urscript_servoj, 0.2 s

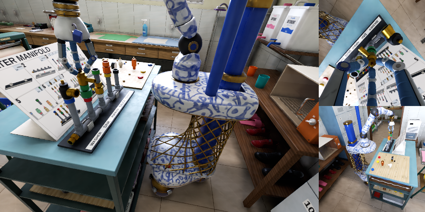R joints -16 28 40 88 -20 69 46, 416 338 1043, 4 1 -100, 97 22 4, 21, tips 0 -18 146, 16 10 147, -16 10 147. Torso joints 523. Base. Camera 99 754 1235, 9 -81 -58, -99 -16 6
servoj([-0.2713, 0.4844, 0.6948, 1.5372, -0.3502, 1.2064, 0.8012])
rq_move(217)
set_thumb([0.000, -0.018, 0.146])
set_index([0.016, 0.010, 0.147])
set_middle([-0.016, 0.010, 0.147])
set_torso([0.523])
set_base([0.000, 0.000, 0.0000])

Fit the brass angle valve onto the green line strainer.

servoj([-0.2217, 0.4379, 0.7023, 1.5257, -0.3148, 1.2535, 0.7433])
rq_move(194)
set_thumb([0.000, -0.027, 0.146])
set_index([0.023, 0.014, 0.147])
set_middle([-0.023, 0.014, 0.147])
set_base([0.000, 0.000, -0.0002])
